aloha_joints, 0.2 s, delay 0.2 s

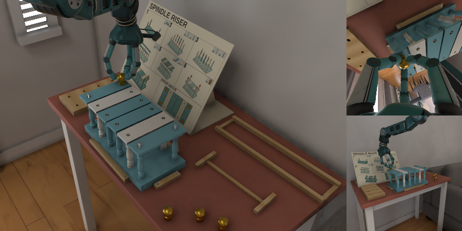R joints -2 47 32 4 -61 169, 583 11 165, -37 -7 -93, -91 -19 38, 24, tips 0 -17 150, 13 8 150, -25 15 154. Torso joints 823. Base. Camera -227 -509 763, 72 32 -62, 41 -91 1
[-0.027, 0.820, 0.560, 0.066, -1.073, 2.947, 0.16, 0.000, -0.017, 0.150, 0.013, 0.008, 0.150, -0.025, 0.015, 0.154, 0.823, 0.000, 0.000, 0.000]

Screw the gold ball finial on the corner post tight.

[-0.036, 0.802, 0.596, 0.095, -1.099, 2.829, 0.18, 0.000, -0.019, 0.150, 0.013, 0.007, 0.149, -0.027, 0.016, 0.153, 0.823, 0.000, 0.000, 0.000]
